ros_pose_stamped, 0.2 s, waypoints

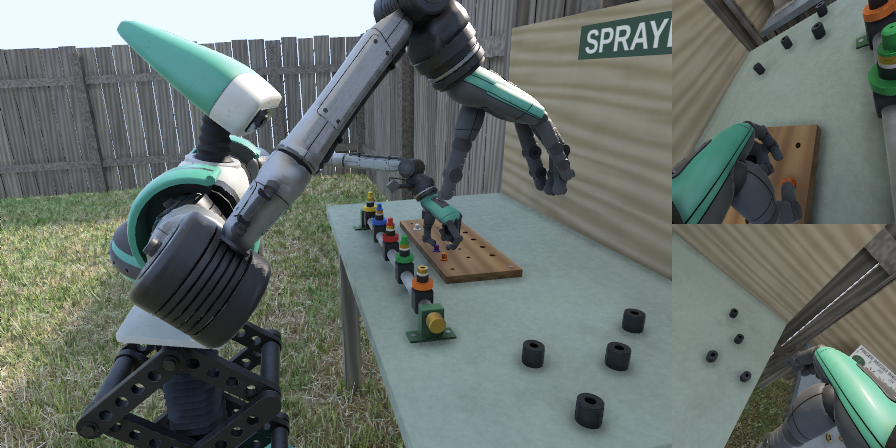R 453 -397 356, 1 0 -100, 100 0 1, 96, tips 15 -12 123, 21 106 124, 4 106 125, -13 107 122, -28 104 102. L 584 162 55, 0 -1 -100, -61 80 -1, 17, tips 17 -24 106, 17 -69 107, 7 -44 74, -10 -40 66, -21 -39 59. Base. Camera 217 -890 485, 9 95 -31, 99 -11 -5
right_pose: {position: {x: 0.4525, y: -0.3974, z: 0.3559}, orientation: {x: 0.707, y: 0.708, z: 0.001, w: 0.004}}
right_gripper: {position: 0.0960}
right_thumb: {thumb_x: 0.0149, thumb_y: -0.0121, thumb_z: 0.1231}
right_index: {index_x: 0.0211, index_y: 0.1057, index_z: 0.1242}
right_middle: {middle_x: 0.0039, middle_y: 0.1063, middle_z: 0.1253}
right_ring: {ring_x: -0.0125, ring_y: 0.1067, ring_z: 0.1216}
right_little: {little_x: -0.0281, little_y: 0.1044, little_z: 0.1022}
left_pose: {position: {x: 0.5838, y: 0.1620, z: 0.0547}, orientation: {x: 0.320, y: -0.947, z: 0.005, w: 0.001}}
left_gripper: {position: 0.0172}
left_thumb: {thumb_x: 0.0172, thumb_y: -0.0242, thumb_z: 0.1065}
left_index: {index_x: 0.0172, index_y: -0.0691, index_z: 0.1074}
left_middle: {middle_x: 0.0067, middle_y: -0.0436, middle_z: 0.0736}
left_ring: {ring_x: -0.0103, ring_y: -0.0400, ring_z: 0.0658}
left_little: {little_x: -0.0213, little_y: -0.0395, little_z: 0.0593}
base: {forward: 0.0000, left: 0.0000, turn_left: 0.000}

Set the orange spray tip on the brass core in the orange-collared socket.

right_pose: {position: {x: 0.4525, y: -0.3976, z: 0.3558}, orientation: {x: 0.707, y: 0.708, z: 0.001, w: 0.003}}
right_thumb: {thumb_x: 0.0149, thumb_y: -0.0120, thumb_z: 0.1231}
right_index: {index_x: 0.0211, index_y: 0.1056, index_z: 0.1242}
left_pose: {position: {x: 0.5978, y: 0.1744, z: 0.0454}, orientation: {x: 0.327, y: -0.945, z: 0.003, w: 0.002}}
left_gripper: {position: 0.0173}
left_thumb: {thumb_x: 0.0172, thumb_y: -0.0244, thumb_z: 0.1064}
left_index: {index_x: 0.0172, index_y: -0.0692, index_z: 0.1073}
left_middle: {middle_x: 0.0067, middle_y: -0.0436, middle_z: 0.0737}
left_ring: {ring_x: -0.0104, ring_y: -0.0400, ring_z: 0.0657}
left_little: {little_x: -0.0209, little_y: -0.0395, little_z: 0.0595}
base: {forward: 0.0001, left: 0.0001, turn_left: 0.000}
